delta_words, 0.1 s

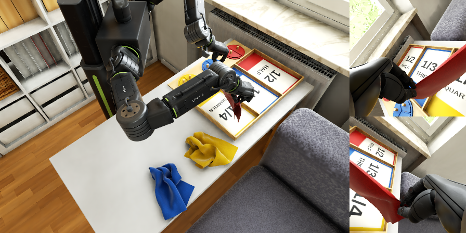R 209 728 589, 2 100 1, 96 -3 29, 0, tips 13 24 104, 20 36 103, 5 36 104, -8 36 47, -18 35 42. L 152 726 783, 2 100 1, -96 3 -29, 0, tips 12 -28 105, 20 -38 104, 4 -39 105, -8 -36 47, -18 -35 43. Base. Camera 926, -4 81 58, 100 5 0

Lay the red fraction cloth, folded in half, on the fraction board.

R right 0t501519494i496493497m498493496r500499501l500500500 L right 0 tipaway 0t503477491i497509496m500509494r500500500l500500500 B545512559
